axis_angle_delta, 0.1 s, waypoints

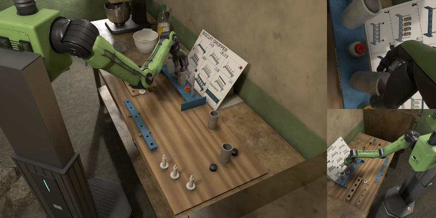R 572 -398 152, -30 -34 -89, 95 -16 -26, 45, tips 15 18 124, 24 79 126, 6 77 125, -10 41 66. Base. Camera -622 -697 969, 71 24 -66, 32 -95 0

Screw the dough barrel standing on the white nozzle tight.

position: 0.0 -0.1 0.0; rotation: 0.32 -0.13 -0.94 16.3; gripper: 2.9; thumb: 0.1 0.7 -0.1; index: -0.1 -0.6 0.0; middle: 0.0 -0.5 -0.1; ring: 0.0 0.0 -0.1
base: 0.0 0.0 0.0
